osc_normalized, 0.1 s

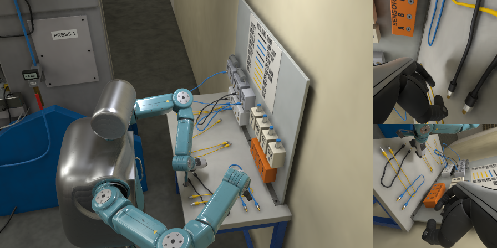R 533 -178 266, 50 0 -87, 1 100 0, 12, tips 17 28 107, 17 66 108, 6 43 74. L 395 203 37, -17 57 -80, -96 -29 0, 13, tips 17 -27 107, 17 -66 108, 6 -43 74. Base. Camera 213 -1008 1245, 10 79 -61, 99 -14 -2

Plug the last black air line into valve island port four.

[0.000, 0.000, 0.000, 0.000, 0.000, 0.000, 0.75, 0.000, 0.000, 0.000, 0.000, 0.000, 0.000, 0.000, 0.000, 0.000, 0.001, -0.032, -0.060, 0.013, -0.001, 0.055, 0.74, 0.000, 0.000, 0.000, 0.000, 0.000, 0.000, 0.000, 0.000, 0.000, 0.000, 0.000, 0.000]
